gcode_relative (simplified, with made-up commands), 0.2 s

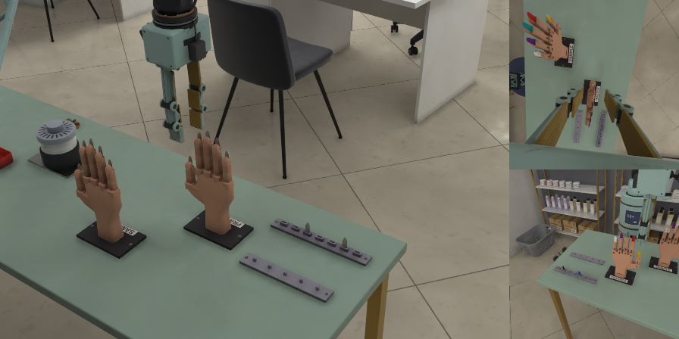R 805 171 1101, 1 0 -100, 100 0 1, 56. Camera -165 -738 1869, 66 50 -56, 58 -81 -3

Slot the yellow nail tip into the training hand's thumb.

G91 G1 X-0.4 Y-0.1 Z41.3 A0.0 B0.0 C0.0 S60.3
